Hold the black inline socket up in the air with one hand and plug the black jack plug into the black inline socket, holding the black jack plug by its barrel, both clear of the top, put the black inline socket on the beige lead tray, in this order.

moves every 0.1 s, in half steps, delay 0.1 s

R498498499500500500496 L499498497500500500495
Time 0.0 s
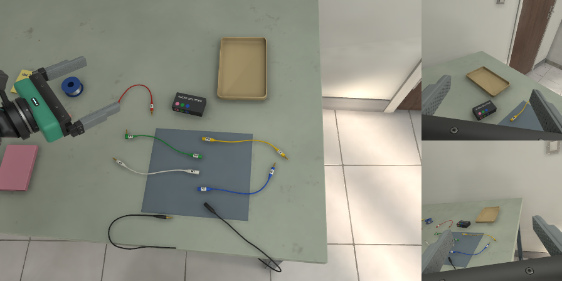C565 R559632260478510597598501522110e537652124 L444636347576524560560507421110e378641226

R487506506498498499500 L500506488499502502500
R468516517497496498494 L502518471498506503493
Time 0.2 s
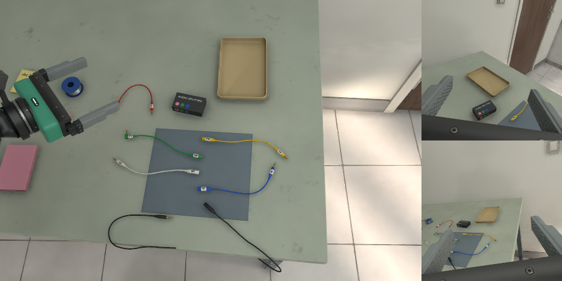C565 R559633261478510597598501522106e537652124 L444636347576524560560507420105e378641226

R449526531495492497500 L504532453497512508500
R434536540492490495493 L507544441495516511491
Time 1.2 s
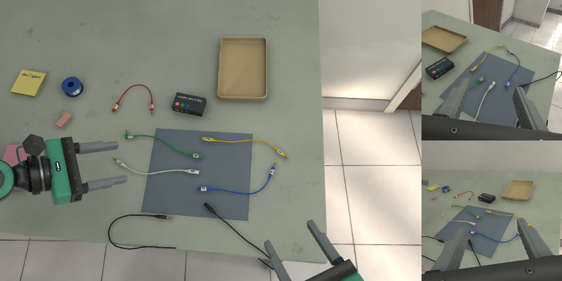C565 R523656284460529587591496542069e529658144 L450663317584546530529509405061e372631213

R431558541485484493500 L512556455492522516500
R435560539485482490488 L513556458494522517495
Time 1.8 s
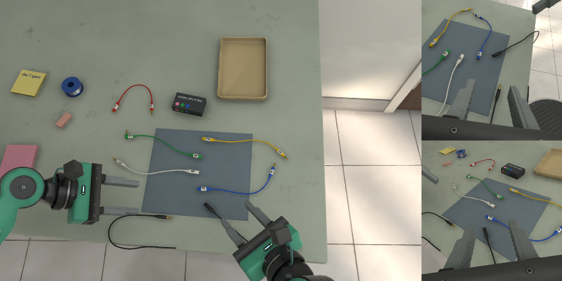C565 R501678297448548570579497561047e527657164 L454682305579561505503504400046e367630220

R466566519483478489500 L511544483494520513500
R479550510487484491500 L509534489495516511500
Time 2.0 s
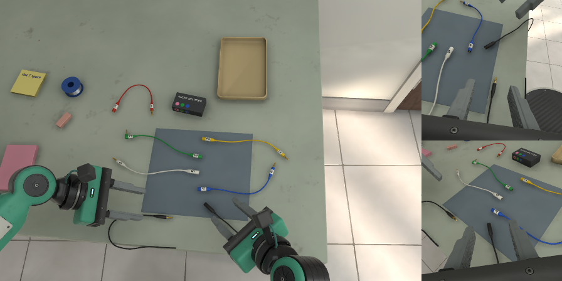C565 R496686301444555562573499568047e528656171 L456688303576565497495502400046e367632224

R490528501492490495500 L504518493497508508500
R496508495 L500504496
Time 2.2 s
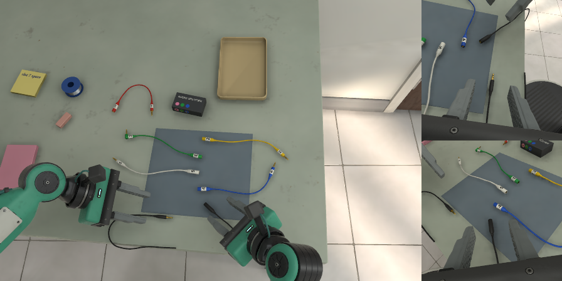C565 R495691302442559556570500572047e528654176 L457691302573568492490500401046e367633229

R499498497498500499500
R499498497
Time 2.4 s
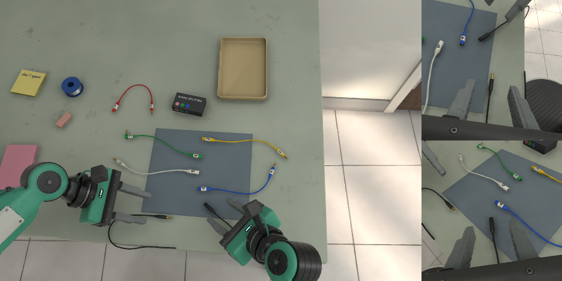C565 R494692301442560555569500572047e528654177 L457692302572568492490500401046e367633230

hold
hold
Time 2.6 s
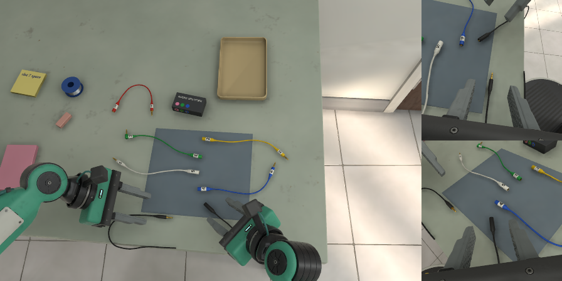C565 R494692301442560555569500572047e528654178 L457692302572568492490500401046e367633230

hold
R499496497 L500498496
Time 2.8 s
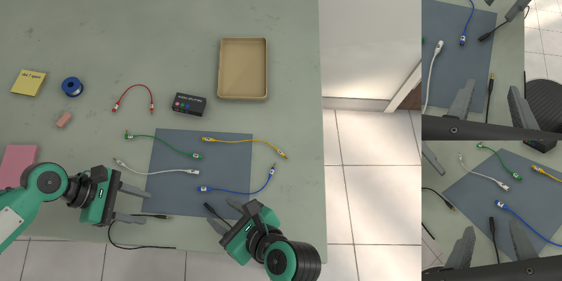C565 R494692301442560555569500572047e528654178 L457692302572568492490500401046e367633230

hold
hold
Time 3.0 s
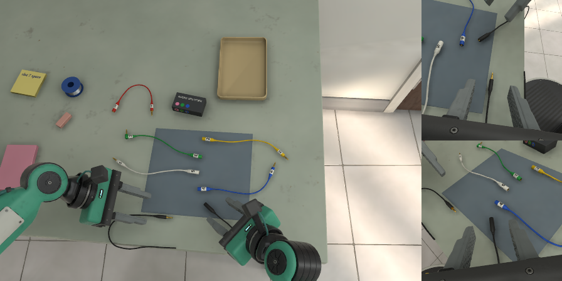C565 R494691301442560555569500572047e528654178 L457692302572568492490500401046e367633230

R498500499500500500491 L501500498501500498492
R490512505 L510514495
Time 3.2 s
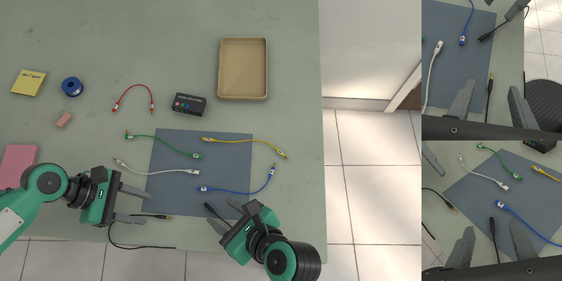C565 R494691301442560555569500572047e528654178 L457692302573568492490500401046e367633229

R479524515502500501481 L520528494500502500489
R474530519 L523536494
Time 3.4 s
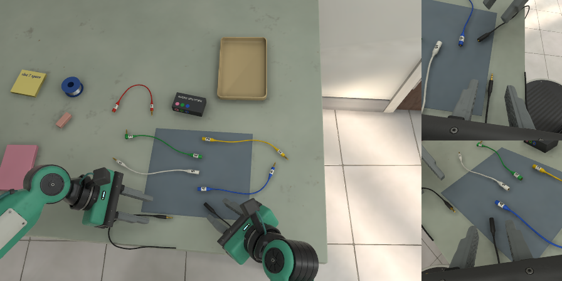C565 R493693303442560555569500572029e528654178 L458694301573568492489500401029e368634229

R476532515501500498496 L522536495500502500497
R482528510 L516532494
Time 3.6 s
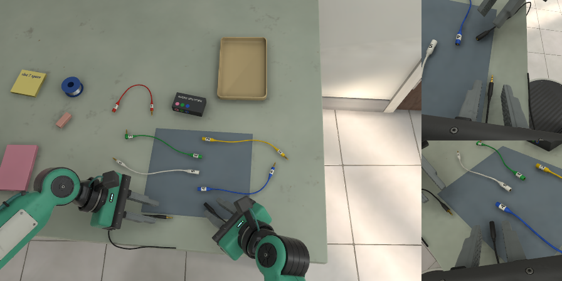C565 R490697305442560555569500572024e525653181 L461698301573568491488500401025e370636230

R488526504500500500500e505494515 L510526495
R493520503e516492513 L505520496
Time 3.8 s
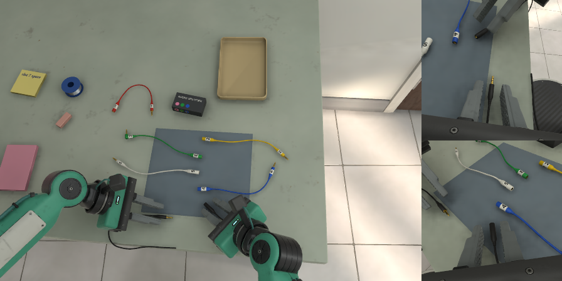C565 R488700306442560555569500572024e523653183 L463702301573568491488500401025e372638231

R500514500e515494510 L504514498
R498506499 L501508498
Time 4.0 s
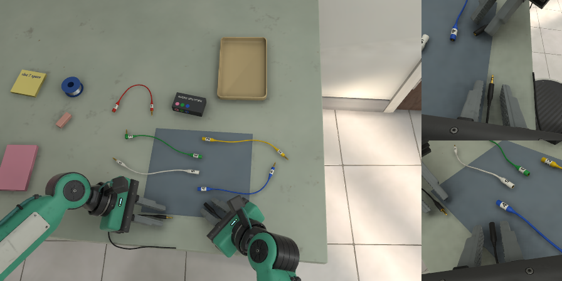C565 R488703307442560555569500572024e525652184 L463704301573568491488500401024e373639231

hold
hold
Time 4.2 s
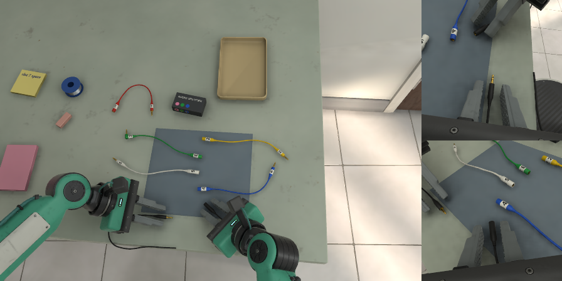C565 R488703306442560555569500572024e526652185 L463704301573568491488500401025e373639231

R500498500500500500494 L501506498499500502494
hold
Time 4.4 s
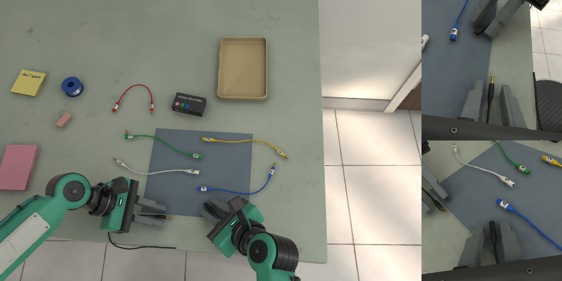C565 R488703306442560555569500572022e526652185 L463704301573568492488501401024e373639231

hold
R499498497
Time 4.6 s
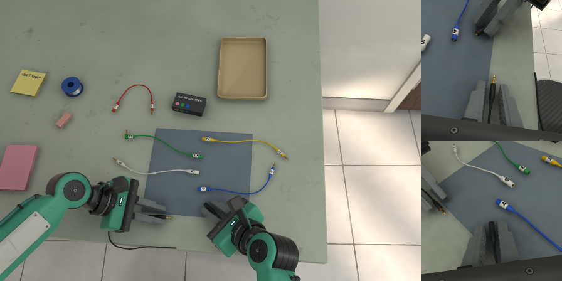C565 R488703307442560555569500572018e526652185 L463704301573568492488501401019e373639231

R499498497500500500482 L500506493499500502481
hold
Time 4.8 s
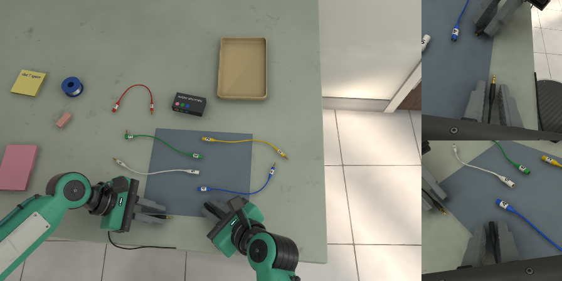C565 R488703307442560555569500572018e526652185 L463704301573568492488501401019e373639231

hold
L500506493
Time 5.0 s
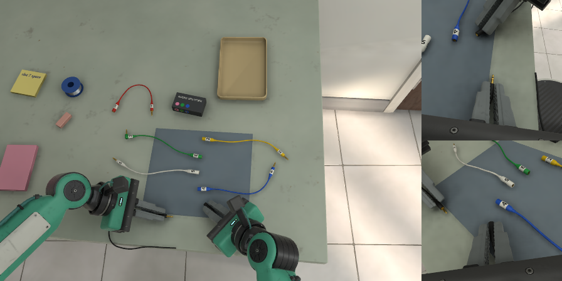C565 R488703307442560555569500572008e526652185 L464704301573568492488501401007e373639231

hold
hold
R501480498 L500484496
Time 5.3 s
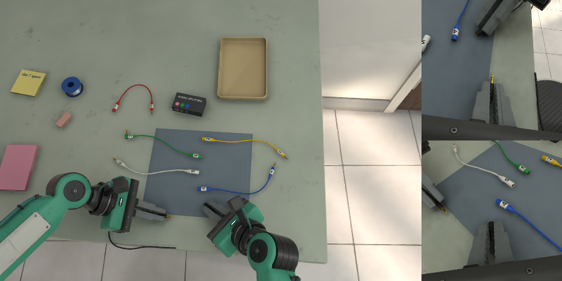C565 R488703307442560555569500572008e526652185 L464704301573568492488501401006e373639231

R504460498500496500500 L504460498497504501500
R512438496500492500500 L516432508500508500500
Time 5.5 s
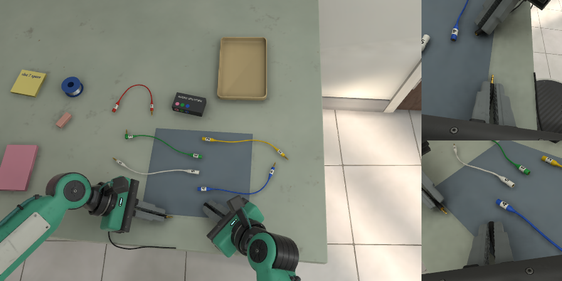C565 R488702307442560555569500572008e526652184 L463703301573568491488500401006e373639231

R522424495500488500500 L526416515501512498500
R531420496502486501500e548482510 L536412521501514498500
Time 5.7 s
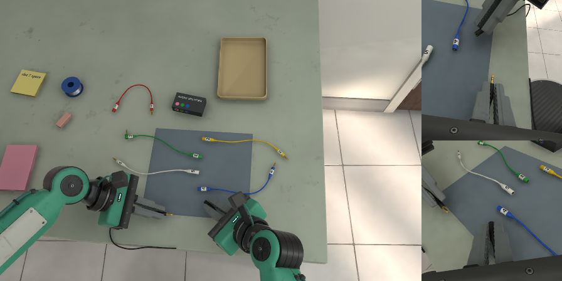C565 R488698306441560554568500574008e529652184 L464698301572568490486500401006e371638233

R538422496502484501500 L543416525498516499500
R543426497500484500500 L550424530498516499500
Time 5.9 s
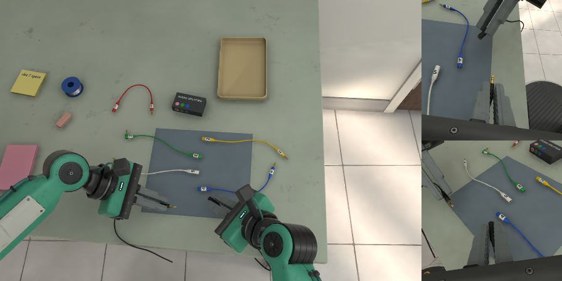C565 R492687306438560551563499577008e534650185 L468686304572568486480501402006e370638240

R545428496500484500500 L558428532501516498500
R546428499500480500500 L564436529500516500500
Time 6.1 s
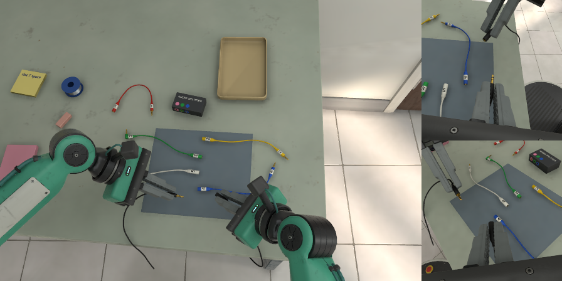C565 R497679306435560547559499581008e539647187 L474678308571568481474500403006e371639249

R542432501500478500500 L569442523498516499500
R520452506500478500500 L562458511499516497500
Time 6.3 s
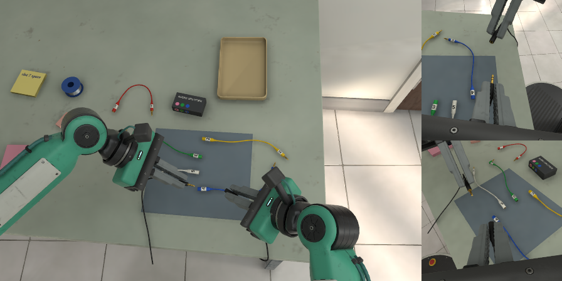C565 R502671306432560542553499585008e544644189 L481671311570568477468500405006e375641260

R495472508500480500500 L552476500501514498500
R481486507500488500500 L536488492500510500500
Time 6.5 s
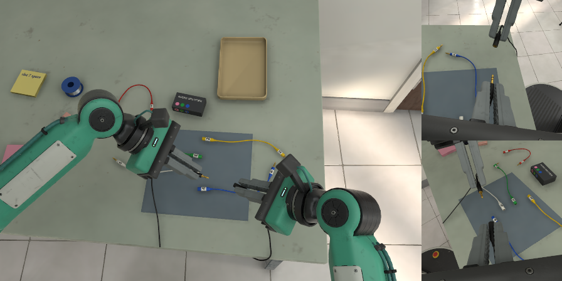C565 R505666307429560536545500589008e547641193 L488666313568568472463500407006e379643268

R482494505 L521494490
R490498501
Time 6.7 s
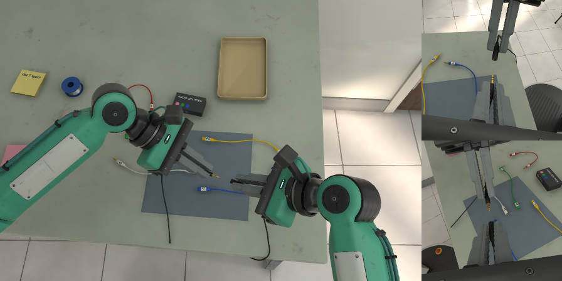C565 R503664308427560533541500591008e547639197 L492665313567568469459500409006e382644273

L502498494
hold
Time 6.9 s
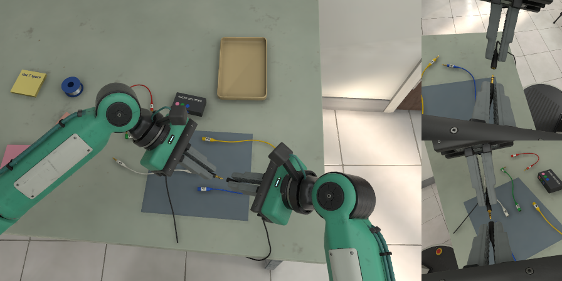C565 R502664309427560532541500591008e546639197 L493665312567568469459500409006e383644273

hold
hold
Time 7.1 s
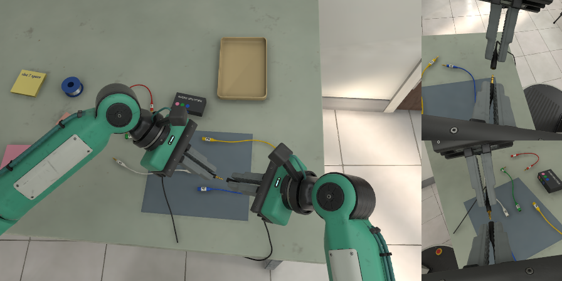C565 R502664309427560533541500591008e546639197 L493665312567568469459500409006e383644273

hold
L499498497
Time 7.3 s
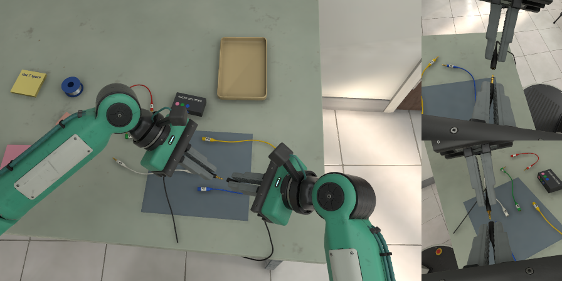C565 R502664309427560533541500591008e546639197 L493665312567568469459500409006e383644273

hold
L501494498
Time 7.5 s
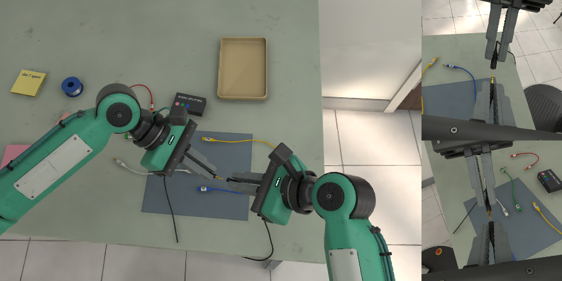C565 R502664309427560533541500591008e546639197 L493665312567568469459500409006e383644273

L504490498
L505492496
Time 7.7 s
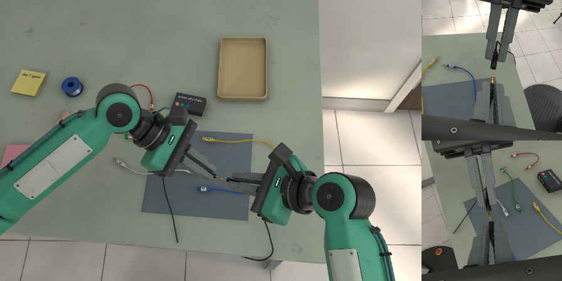C565 R502664309427560533541500591008e546639197 L493665312567568469459500409006e383644273

L505496496
hold
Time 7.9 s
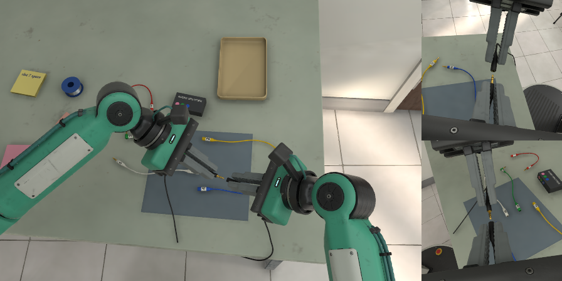C565 R502664309427560533541500591008e546639197 L494664312567568469459500409006e383644273

hold
hold
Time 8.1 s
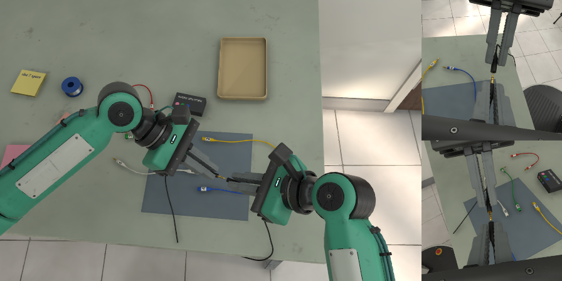C565 R502664309427560533541500591008e546639197 L494664312567568469459500409006e384645274

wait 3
L499498494
hold
hold
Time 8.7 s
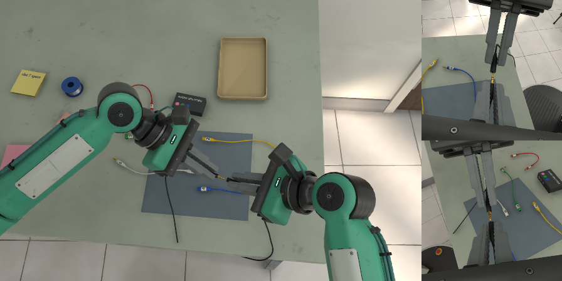C565 R502664309427560533541500591008e546639197 L494664312567568469459500409006e384645273

hold
L501496498
L503496499
hold
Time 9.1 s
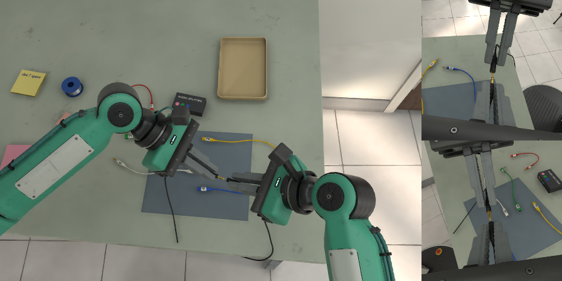C565 R502664309427560533541500591008e546639197 L494664312567568469459500409006e384645273

L502498497
hold
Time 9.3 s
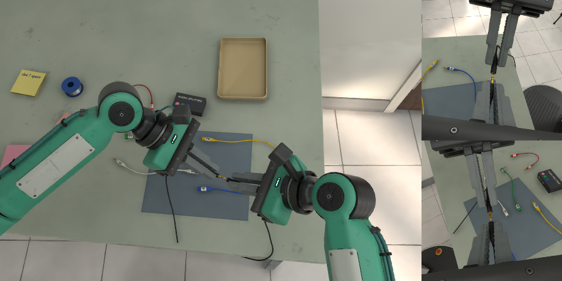C565 R502664309427560533541500591008e546639197 L495664312567568469459500409006e384645274

hold
hold
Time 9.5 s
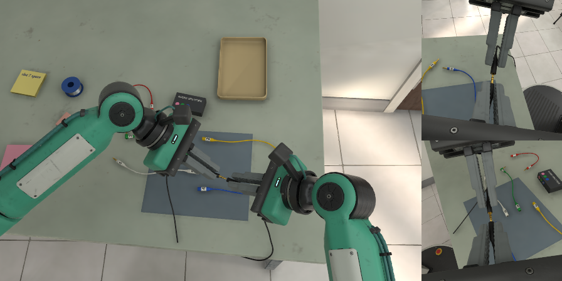C565 R502664309427560533541500591008e546639197 L495664312567568469459500409006e384645274

hold
L502498497
L506498494
L510498492
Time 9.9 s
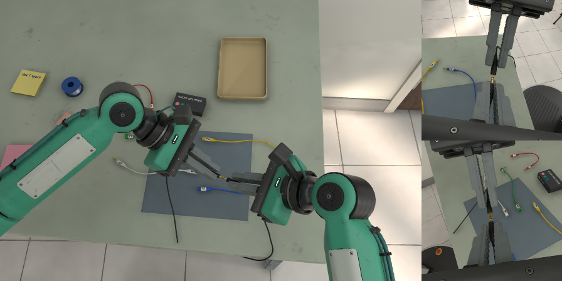C565 R502664309427560533541500591008e546639197 L495664312567568469459500409006e384645274

L511498490
L514498490
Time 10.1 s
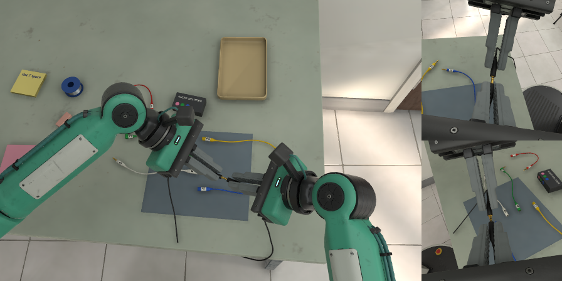C565 R502664309427560533541500591008e546639197 L496664311567568469459500409006e385645274

L515498488
L516498489
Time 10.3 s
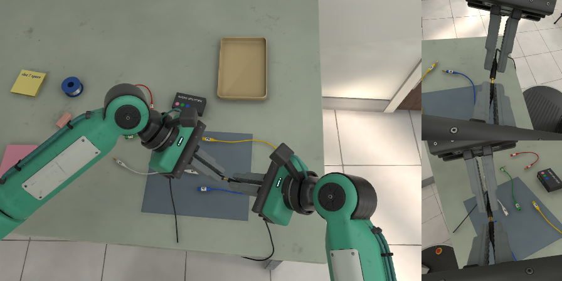C565 R503664308427561532541500591008e546639197 L498664311567568470459500409006e386645274

L516498489
L515498488499500497500
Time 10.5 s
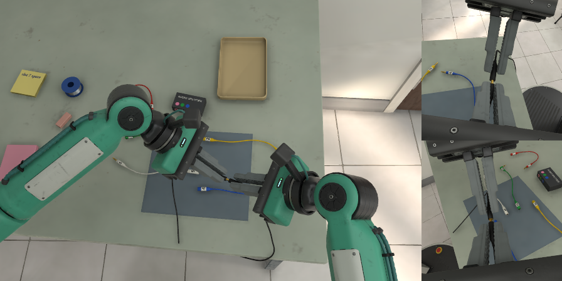C565 R503664308428561532541500591008e546639197 L499664310566568470459500409006e386646274

L512498489
hold
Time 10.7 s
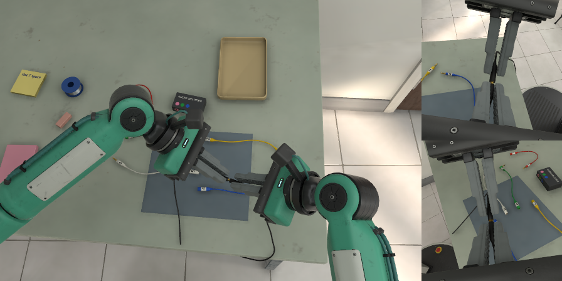C565 R503664308428561532541500591008e547639197 L500664310567568470459500409006e387646275

L499496494
L494496498
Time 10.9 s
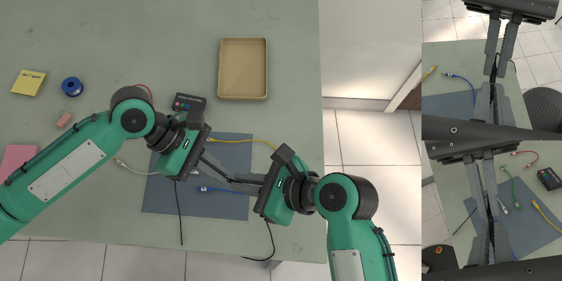C565 R503664308428561532541500591008e547639197 L500664310567568470459500409006e387646274

L490498501e500502496
L490498501
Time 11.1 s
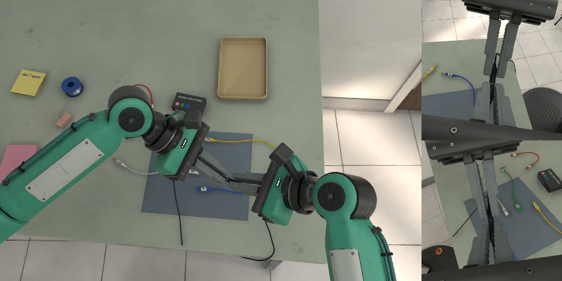C565 R502664309427560532541500591008e546639197 L499664310567568470459500409006e387646274

hold
hold
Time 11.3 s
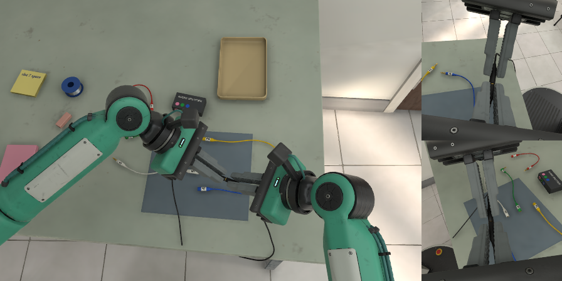C565 R502664309427560532540500591008e546639197 L498664310568567470459500409006e387647273

hold
R502498497500500500518
hold
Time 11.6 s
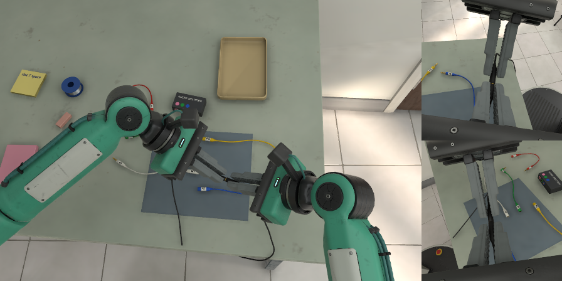C565 R502664309427560532540500591008e546639197 L498664310568567470459500409006e387646273

hold
hold
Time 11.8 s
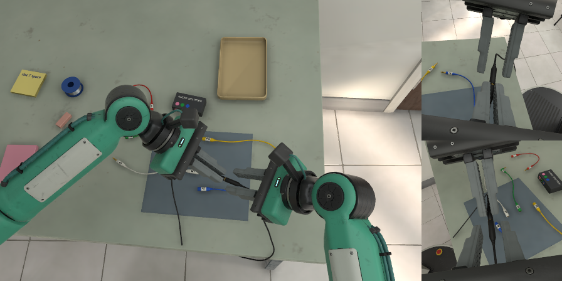C565 R502664309427560532540500591026e546639197 L498664310567567470459500409006e386646273

R506488494500500500507
R518468488
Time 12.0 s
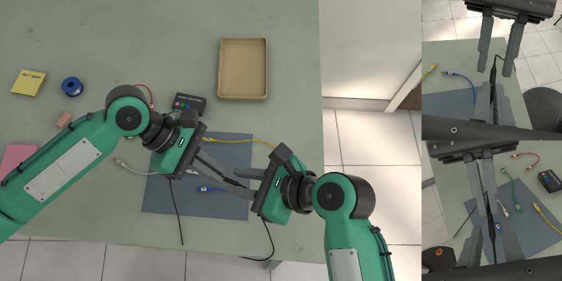C565 R502664309427560532540500591026e546639197 L498664310567567470459500409006e386646273

R534452481500500500511 L501488503500496500500
R546442477 L503472514500490500500
